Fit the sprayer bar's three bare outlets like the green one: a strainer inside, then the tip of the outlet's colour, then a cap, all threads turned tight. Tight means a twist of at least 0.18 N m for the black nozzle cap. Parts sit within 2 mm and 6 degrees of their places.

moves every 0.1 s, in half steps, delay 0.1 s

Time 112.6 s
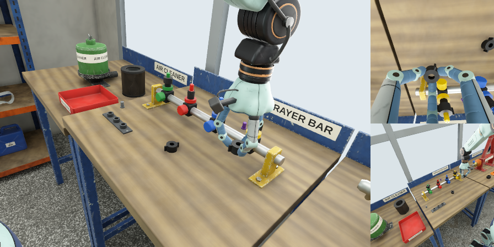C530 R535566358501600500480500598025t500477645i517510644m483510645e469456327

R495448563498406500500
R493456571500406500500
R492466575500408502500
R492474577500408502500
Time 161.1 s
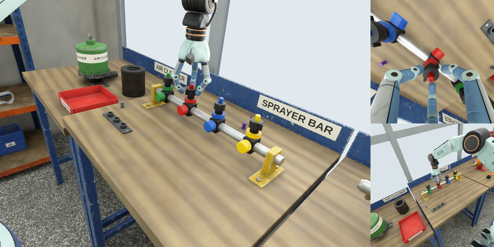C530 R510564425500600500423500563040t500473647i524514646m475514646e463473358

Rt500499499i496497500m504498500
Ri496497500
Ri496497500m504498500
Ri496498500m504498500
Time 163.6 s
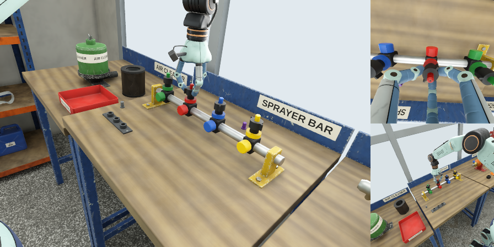C530 R511564425500600500482500598024t500474645i516510645m488507646e463473358

R492498499500604502500i479485486
R490498501500604502500
R490498503500604500500
R488498505500604500500
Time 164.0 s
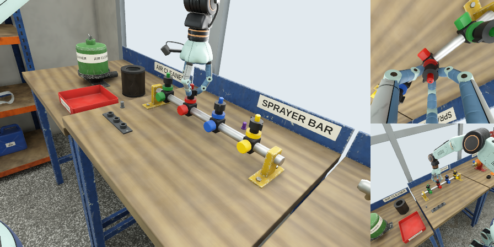C530 R512565424500600500556500583024t500474645i515511645m487507646e463473358

R488498507500594502500
R486498507502574502500
R487498509502564500500i479485485
R487498511500562500500
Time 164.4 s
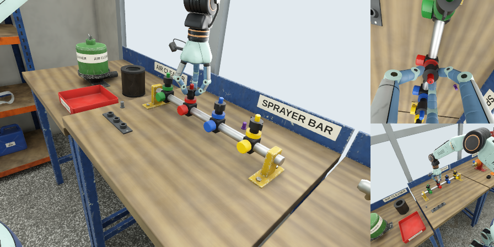C530 R512565424500600500594500533024t500475645i515511645m486508646e463473358

R489498511500550502500
R489498513502534502500
R491498513502524500500
R491498513502522500500
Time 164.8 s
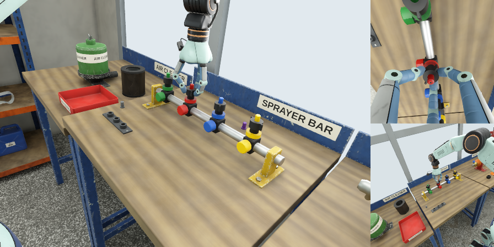C530 R512565423500600499600500502024t500476645i515511645m487511646e463473358

R491498513502522500500
R491498513502522502500
R491498511502522502500
R491498511502520500500
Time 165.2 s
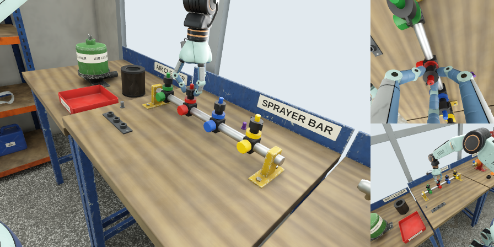C530 R512565424500600499599500487024t500477644i515509645m487514647e463473358

R491498511502520500500i478488486m524478481
R491498511502522500500
R493498511502522500500
R493498511502520502500i476490485m523475481
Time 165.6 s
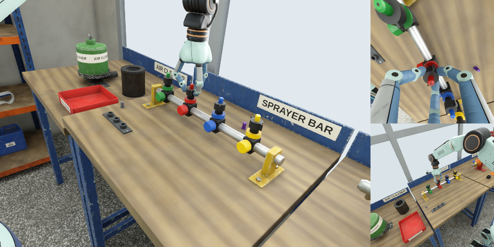C530 R511565424500600499596499472024t500477644i516508645m489516646e463473358

R493498511502530502500
R493498509500548500500t500514494i476492486m521473481
R493498509500548500500
R492498507502534500500i475494486m519469481
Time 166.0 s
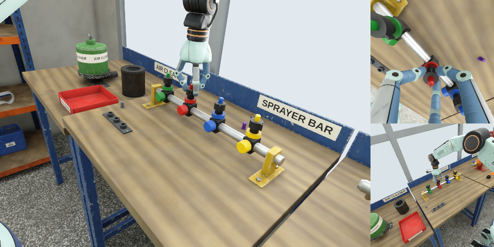C530 R512565424500600499585499448023t500478644i515506645m490518646e463473358

R490498507502526500500i475496486m518467481
R490498507502522500500i475498486
R490498507500522502500i475499486m517465480
R490498505500522502500i475500487m516464480
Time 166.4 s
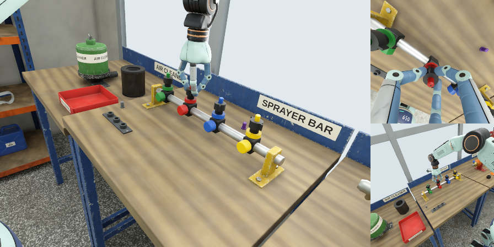C530 R512565424500600500575499433023t500479644i515505644m491519646e463473358

R490498505502522500500i475501487m516463480
R490498505502522500500i475502487
R488498507500522500500i475503487m515462479
R498500500500494500500i474504487
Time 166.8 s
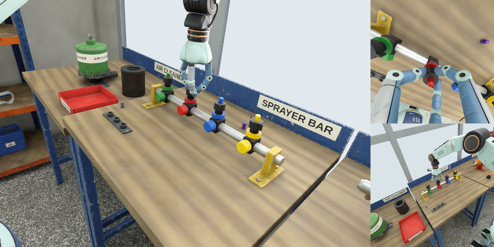C530 R512565424500600500564499423022t500479644i515505644m491519646e463473358

Rt501513494i474505488
hold
hold
hold
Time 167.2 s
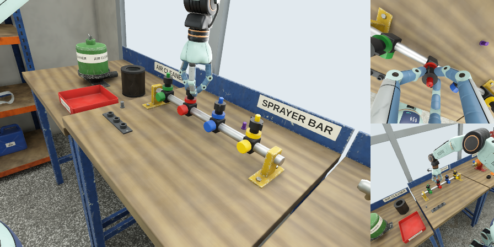C530 R512565424500600499568499427022t500478644i514505644m490517646e464473358

R498500500500500500500t501515493i478503489m515464480
Rt501518492i489494493
Rt501518492i495481492m515469482
hold
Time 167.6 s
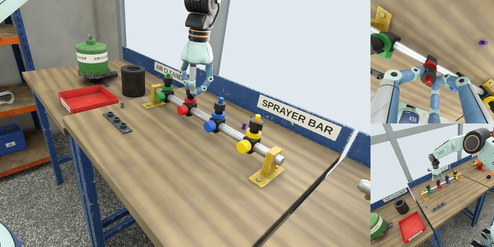C530 R513565423500600499568499427023t500475645i500516640m490514646e464473358

Rt500512496i495490495m515482489
Rt500504499i498499499m502496499
Rt500500499i500503500m498502500
Rt500497500i502503500m495502500
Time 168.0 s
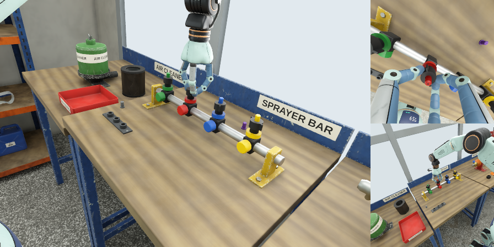C530 R513565423500600500568499427024t500474645i501516641m490515646e464473358

Rt500494501i509503501m491502500
Rt500493501i518506503m486503500
R498500502t500498501i520500505m486502500
Rt500502501i515498504m487500500
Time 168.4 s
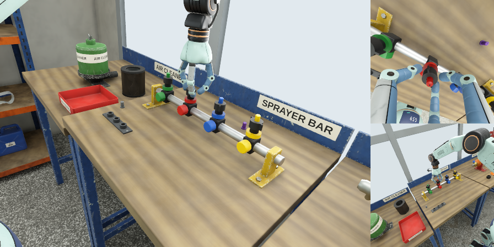C530 R512565424500600499568499427040t500467646i513520643m481519646e464473358

R498494500t500494501i516500503m481503500
R496474502502502500500t500484500i520506501m474506498
R496456500506502496500m486505500
R496450496515500489500m496502500
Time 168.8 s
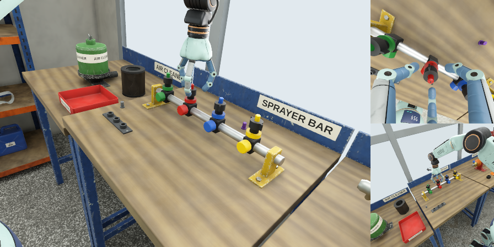C530 R512561424501600500567500426072t500458647i535521647m457523646e463472357

R493452492523500484500t500497500m503500501
R489454487527500480500
R487456483529500480500
R484460477529500480500
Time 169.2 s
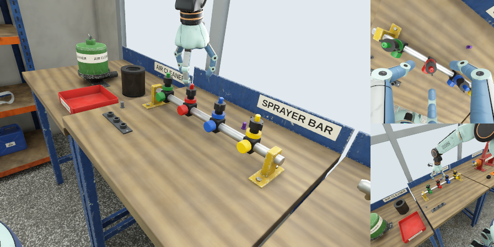C530 R510551423514598517568504426080t500452647i541524646m457524646e456459348

R482464473527500480500m501500500
R480468471527500482500
R480470471527500482500
R480476471523500482500
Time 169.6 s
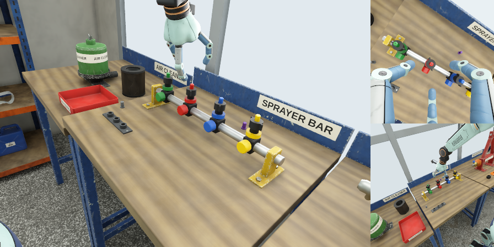C530 R507543418527589537569509428080t500452647i541524646m458524646e447447334

R482484477517500487500
R491492489
hold
R500500502500500500500
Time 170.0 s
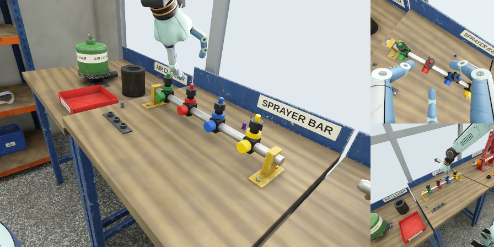C530 R504540414534582546569511429080t500452647i541524646m458524646e440442325

hold
R500500500
hold
hold
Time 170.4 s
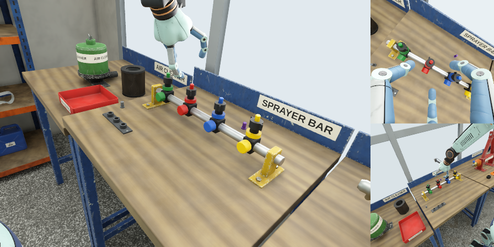C530 R504540414534582546569511429080t500452647i541524646m458524646e440442325

hold
hold
hold
hold
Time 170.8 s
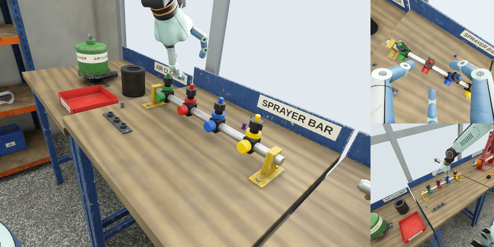C530 R504540414534582546569511429080t500452647i541524646m458524646e440442325

hold
hold
hold
hold
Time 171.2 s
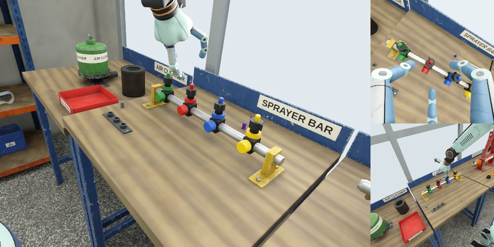C530 R504540414534582546569511429080t500452647i541524646m458524646e440442325

done
